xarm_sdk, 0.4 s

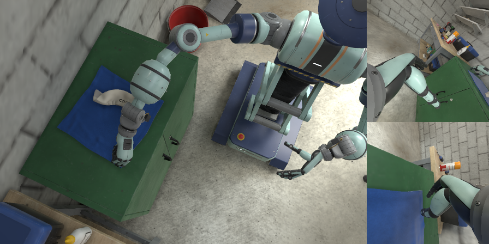R 734 -566 935, 40 -50 -77, 80 60 2, 23, tips 15 21 124, 15 73 125, 6 43 74, -10 40 66. L 479 27 927, 7 -93 -36, -97 -14 19, 96, tips 15 12 123, 21 -106 124, 4 -106 125, -13 -107 122. Camera 784 -255 2058, -24 -11 -96, -40 91 -1
right.set_servo_cartesian([734.3, -566.2, 935.0, 178.2, 40.0, 125.8])
right.set_gripper_position(200)
right.move_thumb(14.7, 20.7, 124.4)
right.move_index(15.4, 73.2, 125.4)
right.move_middle(6.0, 43.5, 74.4)
right.move_ring(-10.1, 40.1, 65.9)
left.set_servo_cartesian([479.4, 26.8, 926.7, 152.6, -66.1, -56.5])
left.set_gripper_position(850)
left.move_thumb(15.0, 12.0, 123.1)
left.move_index(21.1, -105.6, 124.2)
left.move_middle(4.0, -106.2, 125.3)
left.move_ring(-12.6, -106.9, 121.5)

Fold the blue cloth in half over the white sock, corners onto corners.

right.set_servo_cartesian([735.0, -565.5, 926.6, 178.1, 39.9, 126.3])
right.set_gripper_position(201)
right.move_thumb(14.8, 20.5, 124.4)
right.move_middle(6.1, 44.0, 74.3)
right.move_ring(-10.2, 40.0, 65.5)
left.set_servo_cartesian([479.3, 26.8, 926.6, 152.7, -66.2, -56.6])
